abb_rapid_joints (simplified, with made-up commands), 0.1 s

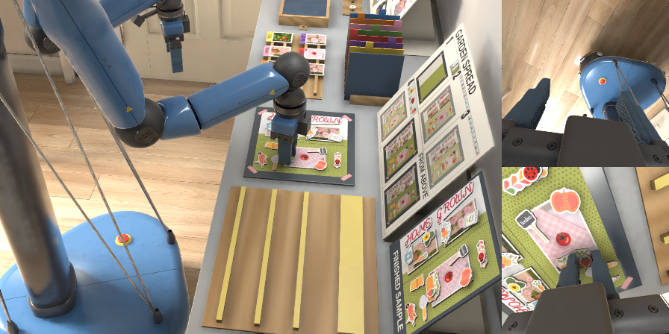R joints -9 10 93 0 -103 45, 492 -147 22, 0 0 -100, -58 -82 0, 21. L joints 19 -19 125 0 -107 -19, 301 290 36, 0 0 -100, 0 -100 0, 94. Torso joints 650. Base. Camera 168 -1175 953, 17 72 -67, 97 -23 0
T_ROB_R: MoveAbsJ [-9.4,10.1,93.1,0.0,-103.2,44.7], v10, fine, tool0;
T_ROB_R: g_MoveTo 20.5;
T_ROB_L: MoveAbsJ [18.6,-18.8,125.3,0.0,-106.5,-18.6], v10, fine, tool0;
T_ROB_L: g_MoveTo 94.0;
Set_torso [649.6];
Set_base [0.0,0.0,0.0];

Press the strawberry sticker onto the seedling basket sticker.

T_ROB_R: MoveAbsJ [-9.4,10.1,93.7,0.0,-103.8,44.7], v30, fine, tool0;
T_ROB_R: g_MoveTo 30.6;
Set_base [0.0,-0.1,0.0];
